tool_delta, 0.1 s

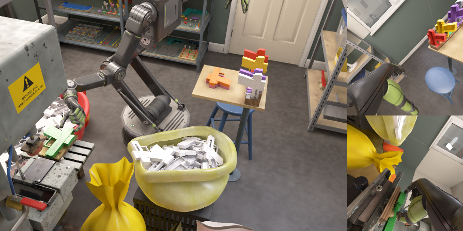R -415 929 984, -28 23 -93, 96 0 -29, 35, tips 15 12 124, 15 81 125, 6 44 74, -10 40 66, -21 40 60. L 413 712 1863, 0 100 0, -88 0 48, 96, tips 15 12 123, 21 -106 124, 4 -106 125, -13 -107 122, -28 -104 102. Base. Camera 975, 3 65 76, 100 -4 0

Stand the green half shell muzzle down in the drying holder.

R504501503500500500500t500500500i500500500m500499500r500500500l500500500 L500500500500500500500 B500500500
